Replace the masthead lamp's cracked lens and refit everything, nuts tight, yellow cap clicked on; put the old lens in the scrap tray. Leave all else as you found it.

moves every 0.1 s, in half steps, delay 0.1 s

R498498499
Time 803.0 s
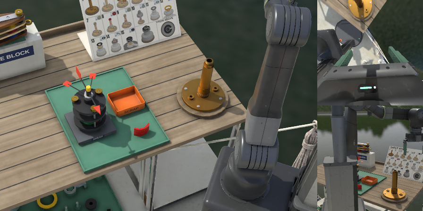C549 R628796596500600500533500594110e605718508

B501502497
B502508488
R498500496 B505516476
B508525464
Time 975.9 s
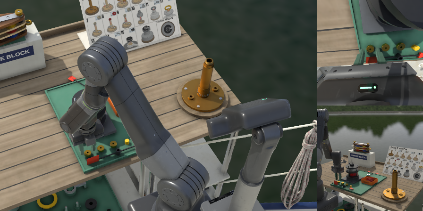C549 R469888524500600500589500545033e485744494

R501516498
R501506498
hold
hold
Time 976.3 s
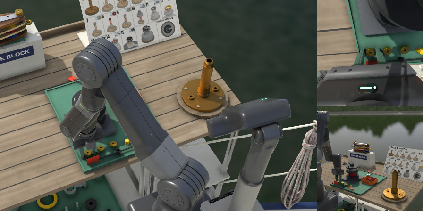C549 R469891524500600500589500545033e484746495

R503498499500500500467
hold
hold
hold
hold
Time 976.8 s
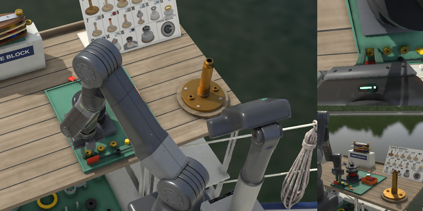C549 R469891524500600500589500545024e484746495

hold
R501486498
R501470498500496500500
R502440501500466500500
R502414504500432500500
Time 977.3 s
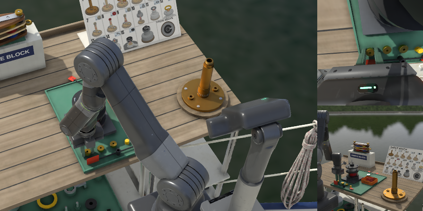C549 R469885524500600500584500554024e488741492

R499400509500408500500
R496402514500396500500
R494410520500392500500
R492418526500390500500
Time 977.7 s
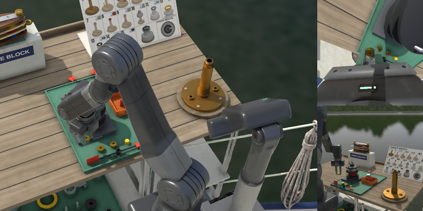C549 R468864527500600500526500596024e502730485

R488426533501390498500
R484432542501390498500
R481442555500390500500
R476454566500390500500
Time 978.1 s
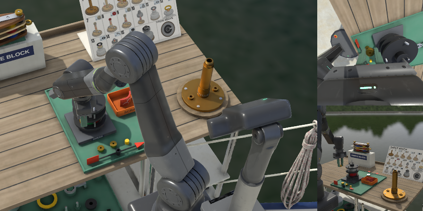C549 R465850536500600500448500585024e507727484

R472472580502392501500
R469490585502394501500
R473514578500410500500
R478530562500430500500
